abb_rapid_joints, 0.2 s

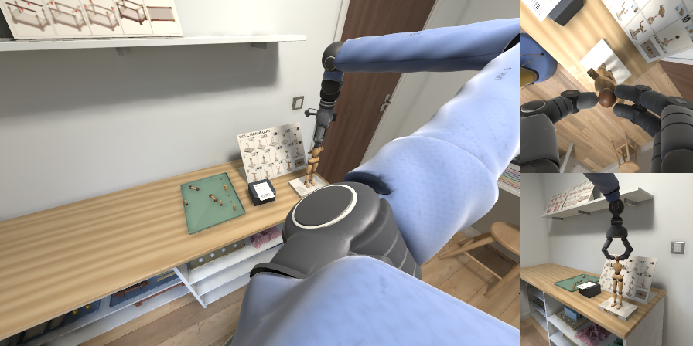R joints 50 124 -57 112 -80 18 163, 276 -846 292, 0 0 -100, 22 -98 0, 23, tips 0 -24 159, 15 21 160, -15 22 160. Torso joints 720. Base. Head -56 40. Camera 98 -81 725, 43 -63 -64, -83 -56 0
MoveAbsJ [49.7,123.9,-56.6,111.7,-80.2,18.4,163.1], vmax, fine, tool0;
g_MoveTo 23.1;
Set_thumb [0.0,-23.8,158.5];
Set_index [15.2,21.3,159.7];
Set_middle [-15.2,22.4,160.4];
Set_torso [719.9];
Set_base [0.0,0.0,0.0];
Set_head [-56.2,39.8];

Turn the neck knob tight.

MoveAbsJ [48.9,124.3,-56.7,111.9,-79.2,18.7,152.2], vmax, fine, tool0;
g_MoveTo 23.3;
Set_thumb [0.0,-24.0,158.6];
Set_index [15.2,22.0,159.7];
Set_middle [-15.2,22.0,160.4];
Set_head [-56.1,39.8];
